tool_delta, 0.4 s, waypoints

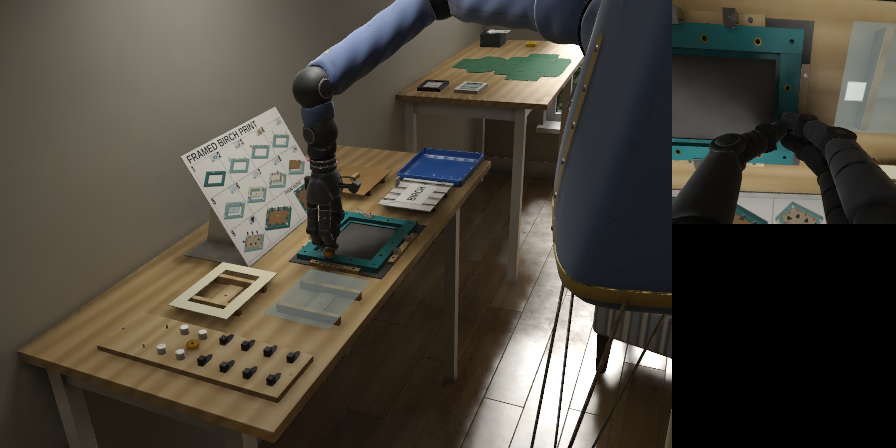R -60 715 1431, 1 100 0, -46 0 -89, 0, tips 0 -8 176, 15 6 177, -15 6 178. Base. Camera 773, -3 43 90, 100 6 0

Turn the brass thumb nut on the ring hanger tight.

R496501501500500412500t500501499i500499500m500500499 B500500500
